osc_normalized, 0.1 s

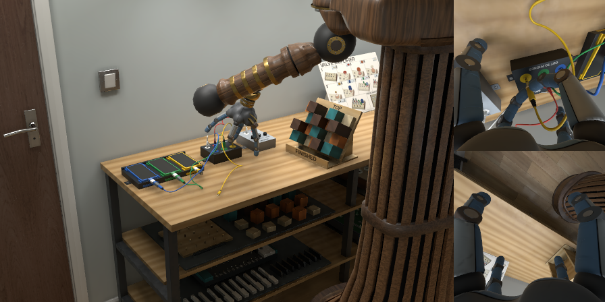R 411 -497 283, 0 0 -100, 0 100 0, 195, tips 0 -110 179, 109 0 179, 0 109 179, -109 0 179. L 647 347 68, 21 27 -94, -75 66 2, 6, tips 0 12 162, 115 0 177, 0 -13 162, -116 0 177. Base. Camera -1331 1166 938, 85 -34 -39, -38 -93 -1

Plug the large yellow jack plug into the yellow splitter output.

[0.000, 0.000, 0.000, 0.000, 0.000, 0.000, -1.00, 0.000, 0.000, 0.000, 0.000, 0.000, 0.000, 0.000, 0.000, 0.000, 0.000, 0.000, 0.000, -0.003, -0.001, -0.009, 0.000, 0.000, 0.000, 1.00, 0.000, 0.000, 0.000, 0.000, 0.000, 0.000, 0.000, 0.000, 0.000, 0.000, 0.000, 0.000, 0.000, 0.000, 0.000]
